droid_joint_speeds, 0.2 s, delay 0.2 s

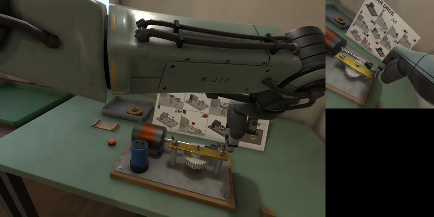R joints 78 55 33 34 -72 -69, 343 -695 136, 0 0 -100, 96 -27 0, 0, tips 20 47 148, 22 64 151, 8 53 78, -13 51 70. Torso joints 720. Camera -3 -504 410, 88 -4 -47, -1 -100 7

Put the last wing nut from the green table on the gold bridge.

[-0.01, 0.02, -0.14, 0.02, 0.10, -0.07, 1.00, 0.000, 0.000, 0.000, 0.000, 0.000, 0.000, 0.000, 0.000, 0.006, 0.000, -0.002, 0.005, 0.000]
